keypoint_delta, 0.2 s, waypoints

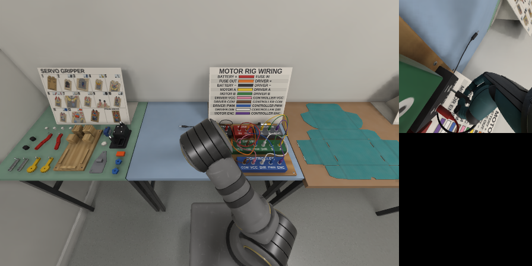R 104 624 542, 65 40 65, -72 5 69, 2, tips 17 27 90, 16 46 92, 6 38 53. Base. Head 0 52. Camera 701, 0 79 62, 100 0 0

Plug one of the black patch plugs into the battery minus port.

R499505501497501503504500496t500509496i502491494m500500500
